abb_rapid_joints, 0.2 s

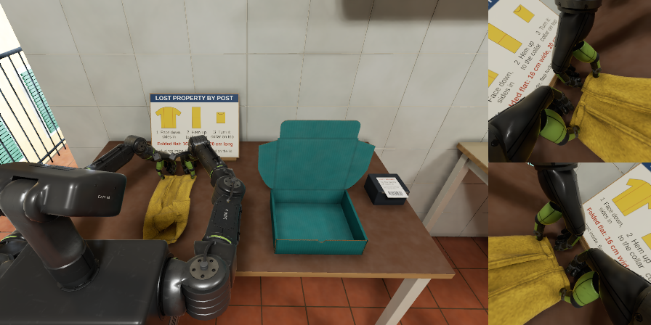R joints 81 8 -73 40 77 -59 -8, 688 -46 817, -4 -2 -100, 80 60 -5, 32, tips 15 24 124, 21 70 126, 4 70 126, -13 71 121, -28 73 110. L joints 79 9 -67 42 72 -62 -9, 684 53 818, -4 3 -100, -79 61 5, 32, tips 15 -23 124, 21 -70 125, 4 -70 125, -13 -71 122, -27 -72 110. Torso joints 293. Base. Camera -241 -301 1572, 80 1 -60, 1 -100 -1
T_ROB_R: MoveAbsJ [81.2,8.1,-72.6,39.6,76.8,-59.1,-8.1], vmax, fine, tool0;
T_ROB_R: g_MoveTo 31.6;
T_ROB_R: Set_thumb [14.9,23.6,124.3];
T_ROB_R: Set_index [20.8,70.1,125.7];
T_ROB_R: Set_middle [4.3,70.4,125.6];
T_ROB_R: Set_ring [-12.8,70.6,121.5];
T_ROB_R: Set_little [-27.8,72.8,109.6];
T_ROB_L: MoveAbsJ [79.0,9.2,-66.7,42.2,72.0,-61.8,-9.1], vmax, fine, tool0;
T_ROB_L: g_MoveTo 31.7;
T_ROB_L: Set_thumb [15.3,-23.5,124.3];
T_ROB_L: Set_index [21.3,-70.2,125.2];
T_ROB_L: Set_middle [4.1,-70.1,125.1];
T_ROB_L: Set_ring [-12.7,-70.8,121.7];
T_ROB_L: Set_little [-27.2,-72.5,109.5];
Set_torso [293.0];
Set_base [0.0,0.0,0.0];

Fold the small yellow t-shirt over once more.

T_ROB_R: MoveAbsJ [81.0,7.9,-72.6,39.4,76.8,-58.9,-8.2], vmax, fine, tool0;
T_ROB_R: g_MoveTo 31.8;
T_ROB_R: Set_thumb [15.0,23.8,124.3];
T_ROB_R: Set_index [20.8,69.4,125.6];
T_ROB_R: Set_middle [4.3,69.9,125.5];
T_ROB_R: Set_ring [-12.8,70.0,121.4];
T_ROB_R: Set_little [-27.7,72.1,109.6];
T_ROB_L: MoveAbsJ [78.7,9.1,-66.7,42.0,71.9,-61.5,-9.3], vmax, fine, tool0;
T_ROB_L: Set_thumb [14.6,-23.3,124.3];
T_ROB_L: Set_index [21.2,-69.8,125.2];
T_ROB_L: Set_middle [4.2,-69.7,125.1];
T_ROB_L: Set_ring [-12.7,-70.9,121.7];
T_ROB_L: Set_little [-27.1,-72.1,109.5];
Set_base [0.0,-0.1,0.0];
